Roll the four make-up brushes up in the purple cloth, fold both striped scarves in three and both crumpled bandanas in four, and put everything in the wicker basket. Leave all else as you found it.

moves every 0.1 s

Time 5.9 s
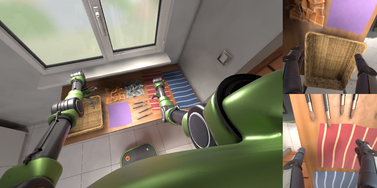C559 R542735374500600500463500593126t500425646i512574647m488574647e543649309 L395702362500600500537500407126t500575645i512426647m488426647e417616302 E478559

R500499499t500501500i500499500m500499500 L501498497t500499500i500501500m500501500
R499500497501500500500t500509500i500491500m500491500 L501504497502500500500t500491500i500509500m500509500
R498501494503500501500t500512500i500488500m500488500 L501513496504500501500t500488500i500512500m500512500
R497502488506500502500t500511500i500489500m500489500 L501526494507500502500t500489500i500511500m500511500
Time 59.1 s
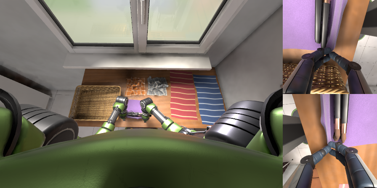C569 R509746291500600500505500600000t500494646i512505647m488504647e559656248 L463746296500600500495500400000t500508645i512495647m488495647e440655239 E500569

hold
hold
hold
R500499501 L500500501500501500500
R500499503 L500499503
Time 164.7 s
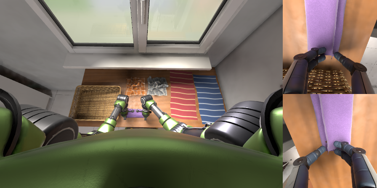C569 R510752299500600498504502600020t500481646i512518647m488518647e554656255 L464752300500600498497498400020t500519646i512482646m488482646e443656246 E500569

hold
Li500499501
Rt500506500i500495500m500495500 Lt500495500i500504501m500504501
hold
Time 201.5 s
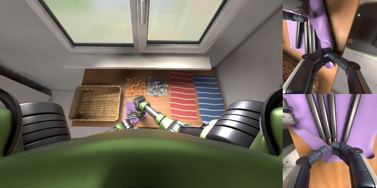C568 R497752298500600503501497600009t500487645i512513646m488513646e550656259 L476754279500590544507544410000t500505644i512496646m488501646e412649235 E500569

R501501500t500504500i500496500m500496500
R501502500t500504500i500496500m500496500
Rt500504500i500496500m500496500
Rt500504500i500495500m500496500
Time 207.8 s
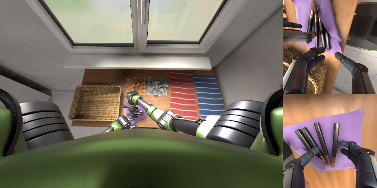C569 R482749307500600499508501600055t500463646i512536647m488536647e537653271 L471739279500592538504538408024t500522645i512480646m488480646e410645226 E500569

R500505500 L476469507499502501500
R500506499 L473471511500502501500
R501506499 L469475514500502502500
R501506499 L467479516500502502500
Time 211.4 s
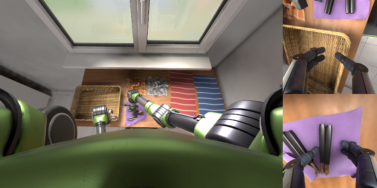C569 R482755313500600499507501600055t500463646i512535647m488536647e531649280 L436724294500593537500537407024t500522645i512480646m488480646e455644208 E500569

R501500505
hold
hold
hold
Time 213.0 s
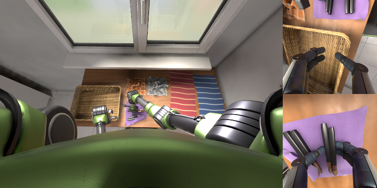C568 R482755311500600499508501600025t500479644i512521646m488521646e532650278 L436724294500593537500537407024t500522645i512480646m488480646e455644208 E500569

hold
hold
R501500498501499500500
R501500497
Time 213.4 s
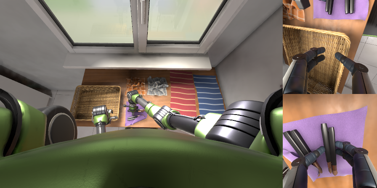C569 R482755311500600500507500600025t500479644i512521646m488521646e532650277 L436724294500593537500537407024t500522645i512480646m488480646e456644208 E500569

R501500496500497500500
R500500495500496500500
R500500495
R500500496500497500500
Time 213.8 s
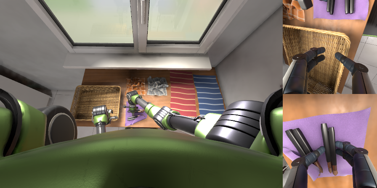C569 R482755310500600500504500600025t500479644i512521646m488521646e532651276 L436724294500593537500537407024t500522645i512480646m488480646e455644208 E500569

R501500497
hold
hold
hold
Rm500493498
hold
hold
hold
hold
hold
hold
hold
hold
Rt500507498
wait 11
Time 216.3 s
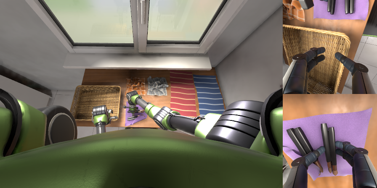C568 R482755309500600500503500600025t500479644i512521646m488521646e533651276 L436724294500593537500537407024t500522645i512480646m488480646e455644208 E500569

R500501499t500506499i500495499m500495499
Rt500502500i500498500m500498500
R500502499t500499500i500501500m500501500
R500502500t500498500i500502500m500502500
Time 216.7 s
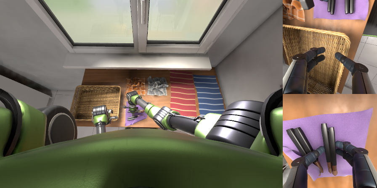C568 R482755309500600500503500600028t500478645i512522646m488523647e532651276 L436724294500593537500537407024t500522645i512480646m488480646e455644208 E500569

hold
hold
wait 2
R500501500
R500501502i500501500m500501500
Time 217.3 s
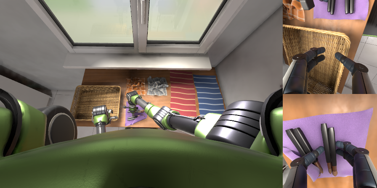C568 R482756309500600500503500600029t500477645i512523646m488523646e532650277 L436724294500593537500537407024t500522645i512480646m488480646e455644208 E500569

R500501504
R500501505t500501499
R500501506i500502500m500502500
R501500507
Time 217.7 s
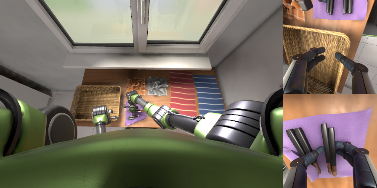C568 R482756311500600500503500600029t500477644i512523646m488522646e531650278 L436724294500593537500537407024t500522645i512480646m488480646e455644208 E500569

R501500507
R501501508i500502501m500502501
R500501508m500502501
R500500508
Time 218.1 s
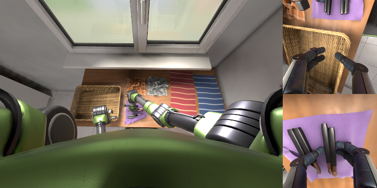C568 R482756313500600500503500600029t500477644i512523646m488523646e529648281 L436724294500593537500537407024t500522645i512480646m488480646e455644208 E500569

R500501507
R501501506t500501500
R501501505m500503501
R501500504i500503501
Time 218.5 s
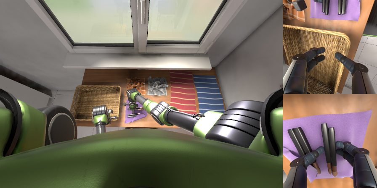C568 R482756316500600500503500600029t500477644i512523646m488523646e528647283 L436724294500593537500537407024t500522645i512480646m488480646e456644208 E500569

hold
hold
Ri500502501
Rt500499500m500502501
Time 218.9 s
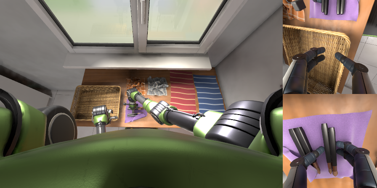C568 R482756316500600500503500600029t500478644i512524646m488524646e528647283 L436724294500593537500537407024t500522645i512480646m488480646e455644208 E500569

hold
hold
hold
R501498500t500498501i500505501m500505501
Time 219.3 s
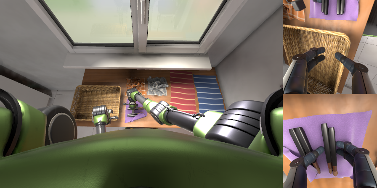C568 R482756316500600500503500600030t500477644i512524646m488524646e528647283 L436724294500593537500537407024t500522645i512480646m488480646e455644208 E500569

R501494499500500501500t500496501m500506501
R501488499i500505501
R500483498i500501500m500501500
R500481496500499500500t500498500i500499499m500498499
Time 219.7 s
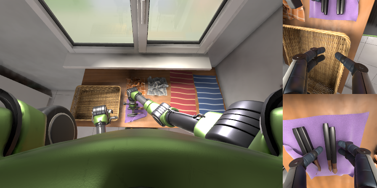C569 R482752316499600500503500600039t500473645i512529647m488529647e531649280 L436724294500593537500537407024t500522645i512480646m488480646e456644208 E500569

R500483492500498500500
R499486486500497500500
R498489480500496500500
R497493476500496500500
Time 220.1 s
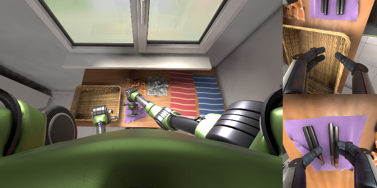C569 R481748313500600500500500600038t500472645i512527646m488527646e534651275 L436724294500593537500537407024t500522645i512480646m488480646e455644208 E500569

R497496476500496500500
R498500477500496500500
R498501479500496500500
R499503482500496500500
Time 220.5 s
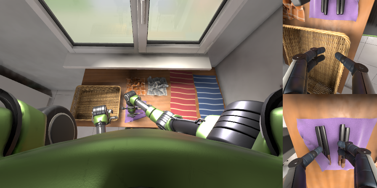C568 R480746306500600500495500600038t500472645i512527646m488527646e537653270 L436724294500593537500537407024t500522645i512480646m488480646e455644208 E500569

R499503487
hold
hold
hold
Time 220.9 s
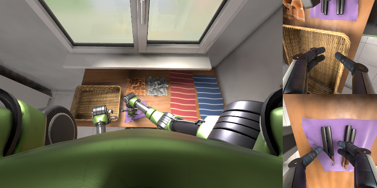C568 R480747302500600500492500600038t500472645i512527646m488527646e537653269 L436724294500593537500537407024t500522645i512480646m488480646e455644208 E500569

hold
R500501498
R500503498
R499506497
R499509497
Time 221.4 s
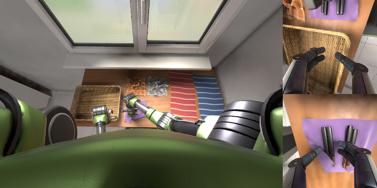C568 R480749301500600500493500600038t500472645i512527646m488527646e537653269 L436724294500593537500537407024t500522645i512480646m488480646e455644208 E500569

R499511497
R500512498
R500512498500501500500
R501511498
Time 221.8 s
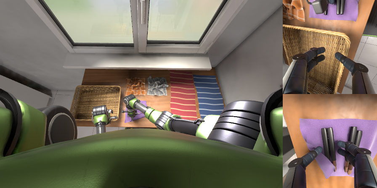C568 R479752300500600500493500600038t500472645i512527646m488527646e535652270 L436724294500593537500537407024t500522645i512480646m488480646e455644208 E500569

R501509498
R500507499
hold
hold
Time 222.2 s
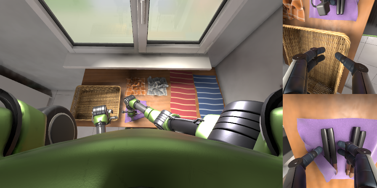C568 R479755300500600500493500600038t500472645i512527646m488527646e533652272 L436724294500593537500537407024t500522645i512480646m488480646e455644208 E500569

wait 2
Rt500502500i500497500m500497500
Rt500504500i500496500m500496500
Ri500496500m500496500
Rt500504500i500496500m500496500
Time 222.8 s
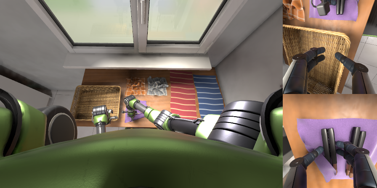C568 R479755300500600500493500600031t500475645i512523646m488523646e533652272 L436724294500593537500537407024t500522645i512480646m488480646e455644208 E500569

Rt500504500i500496500m500496500
Rt500504500i500496500m500496500
Rt500501500i500499500m500499500
Rt500504499i500496499m500496499
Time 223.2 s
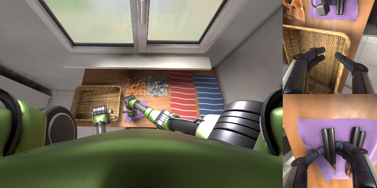C568 R479755300500600500493500600028t500477645i512522647m488521647e533652272 L436724294500593537500537407024t500522645i512480646m488480646e455644208 E500569

Rt500508497i500493498m500494498
Rt500510497i500492498m500492498
hold
hold
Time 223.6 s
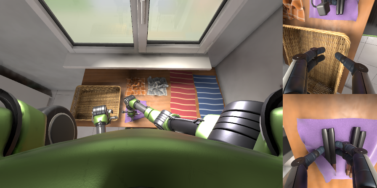C569 R479755300500600500493500600025t500478645i512521646m488521646e533652272 L436724294500593537500537407024t500522645i512480646m488480646e456644208 E500569

hold
hold
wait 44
R501498499
R501495499
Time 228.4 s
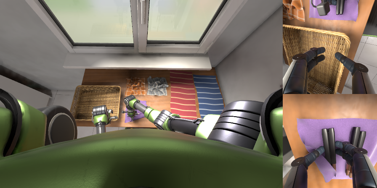C569 R479755300500600500493500600025t500478645i512521647m488521647e533652272 L436724294500593537500537407024t500522645i512480646m488480646e456644208 E500569

R501492498
R501490496
R501489493502500500500
R503489490503500500500
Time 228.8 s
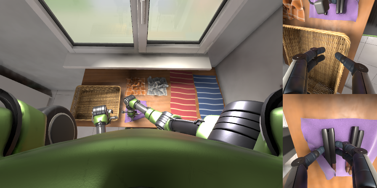C569 R479753299500600500493500600025t500478645i512521647m488521647e536653269 L436724294500593537500537407024t500522645i512480646m488480646e456644208 E500569

R504491488503500500500
R505494487503501500500
R504497486503500501500
R505499486
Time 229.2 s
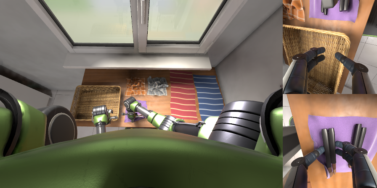C568 R481750295500600504494496600025t500478645i512521647m488521647e541655264 L436724294500593537500537407024t500522645i512480646m488480646e455644208 E500569

R505500486502500500500
R506500486503500500500
R506501485503501500500
R506502486
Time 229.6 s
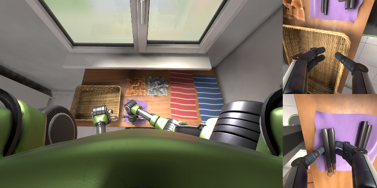C568 R482750290500600507494493600025t500478645i512521647m488521647e545656260 L436724294500593537500537407024t500522645i512480646m488480646e455644208 E500569

R506503486502501500500
R505504488502501500500
R505504490502501500500
R503503493
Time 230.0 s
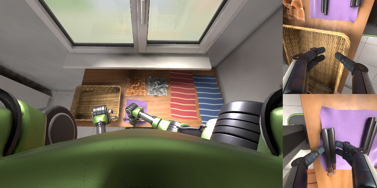C568 R484751286500600510495490599025t500478645i512521647m488521647e549656257 L436724294500593537500537407024t500522645i512480646m488480646e455644208 E500569

R502502496
hold
R501500499
hold
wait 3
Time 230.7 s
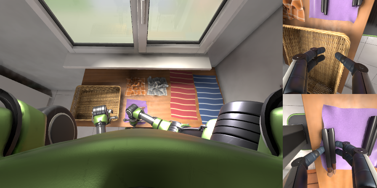C568 R484752285500600510495490599025t500478645i512521647m488521647e549656257 L436724294500593537500537407024t500522645i512480646m488480646e455644208 E500569

R500495499
R500491499
R500486501500501500500
R499484505
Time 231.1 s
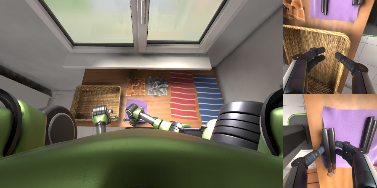C568 R484749285500600510496490599025t500478645i512521647m488521647e550656256 L436724294500593537500537407024t500522645i512480646m488480646e455644208 E500569

R497485514498502500500
R495487522497502500500
R494490528497503500500
R495495529497503500500
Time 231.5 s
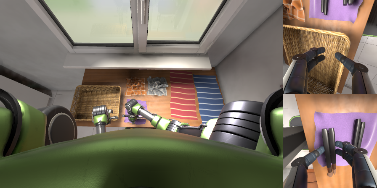C568 R483745293500600507499493600025t500478645i512521647m488521647e548656259 L436724294500593537500537407024t500522645i512480646m488480646e455644208 E500569

R495498529
R495499529498502500500
R496500529497502500500
R497500529497502500500
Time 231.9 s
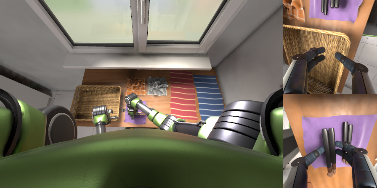C568 R481745303500600503501497600025t500478645i512521647m488521647e542655265 L436724294500593537500537407024t500522645i512480646m488480646e455644208 E500569

R497502528
R497503527498501500500
R497507525
R498510523
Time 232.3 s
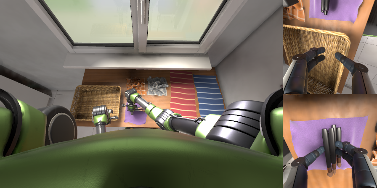C569 R480746311500600501502499600025t500478645i512521647m488521647e535652273 L436724294500593537500537407024t500522645i512480646m488480646e455644208 E500569

R499510518499500500500
R500508513
hold
R500502502
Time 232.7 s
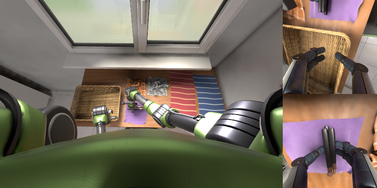C569 R480749316500600500502500600025t500478645i512521647m488521647e531649279 L436724294500593537500537407024t500522645i512480646m488480646e456644208 E500569

R500500500
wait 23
R501500500
R501501500
R500503500
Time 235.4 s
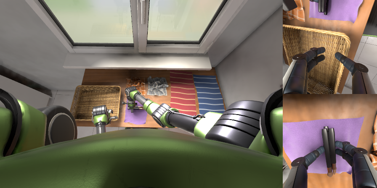C569 R480750317500600500502500600025t500478645i512521647m488521647e530649280 L436724294500593537500537407024t500522645i512480646m488480646e456644208 E500569

R500504500500501500500
R500504500
R501504500
hold
